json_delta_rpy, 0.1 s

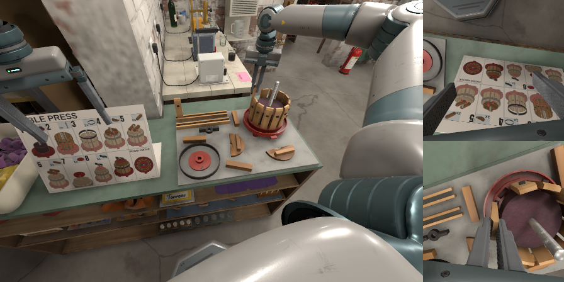R 621 -499 210, 0 0 -100, -68 -73 0, 11. L 519 142 335, 0 0 -100, 0 100 0, 128. Base. Camera 125 -36 610, 58 -28 -76, -44 -90 0

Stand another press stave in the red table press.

{"right": {"position": {"x": -0.4, "y": -0.6, "z": -2.8}, "rotation": {"roll": 0.2, "pitch": 0.0, "yaw": -0.1}, "grip": 0.00}, "left": {"position": {"x": 0.3, "y": 0.1, "z": -0.2}}}
